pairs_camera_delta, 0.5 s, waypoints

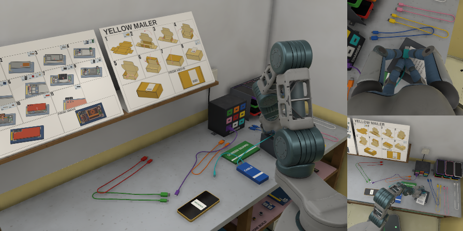R 443 60 1481, 36 40 84, 32 80 -51, 17, tips 0 -24 157, 24 0 157, 0 12 158, -12 0 158. Base. Camera 854, -1 -88 -47

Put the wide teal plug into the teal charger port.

position x=+4 y=-1 z=+4 rotation rx=+1.0 ry=+0.8 rz=-0.6 grip=-1 thumb thumb_x=+0 thumb_y=+0 thumb_z=+0 index index_x=+0 index_y=+0 index_z=+0 middle middle_x=+0 middle_y=-1 middle_z=+0 ring ring_x=+1 ring_y=+0 ring_z=+0 | base forward=+0 left=+0 turn_left=+0.0
